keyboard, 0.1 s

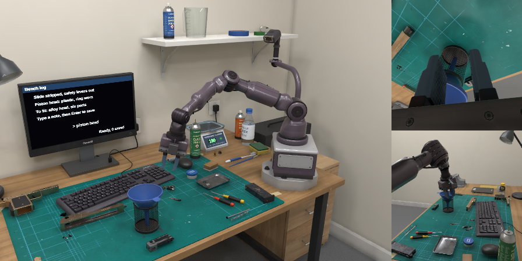R -92 527 1138, -23 97 -4, 97 23 -2, 31. Camera 700, 0 33 94, 100 0 0

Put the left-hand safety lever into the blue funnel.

> d4 f4 w4 i5 q7 j1
